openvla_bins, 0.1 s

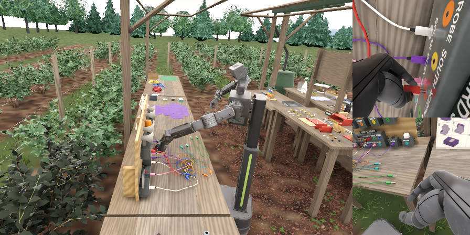R 389 -89 2333, 13 88 -45, -99 14 -2, 11, tips 12 22 105, 13 56 105, 5 37 62, -8 33 56, -17 33 50. L -159 232 1713, -75 9 65, -30 -93 -22, 0, tips 0 -35 100, 14 -49 106, 5 -37 53, -9 -36 47, -18 -35 43. Base. Camera 1739, 5 -93 -35

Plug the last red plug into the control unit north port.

128 128 128 128 128 128 36 128 128 128 128 128 128 128 128 128 128 128 128 128 128 128 128 128 128 128 128 128 1 128 128 128 129 129 127 128 128 128 128 128 128 128 128 128 128 128 128
